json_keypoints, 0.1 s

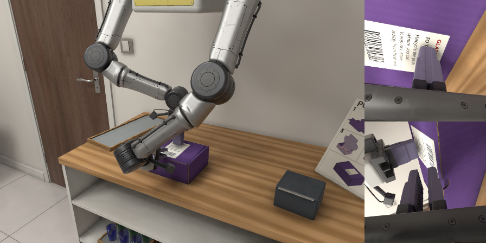R -147 -33 107, 92 20 -34, -33 -7 -94, 11. L -32 -8 98, 0 0 -100, 98 20 0, 0. Base. Camera -735 -672 581, 68 62 -38, 67 -74 -1
{"right": {"points": [-257.6, -56.6, 147.4, -142.0, -32.1, 121.4, -152.3, -34.2, 92.0]}, "left": {"points": [-32.1, -8.0, 217.7, -21.9, -6.0, 97.7, -41.5, -10.1, 97.7]}, "base": [0.0, 0.0, 0.000]}

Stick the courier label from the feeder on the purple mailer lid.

{"right": {"points": [-266.0, -87.8, 172.5, -143.8, -61.8, 165.1, -167.5, -66.8, 98.1]}, "left": {"points": [-60.4, -14.8, 213.7, -50.3, -12.9, 93.7, -70.1, -17.0, 93.7]}, "base": [0.0, 0.1, 0.000]}
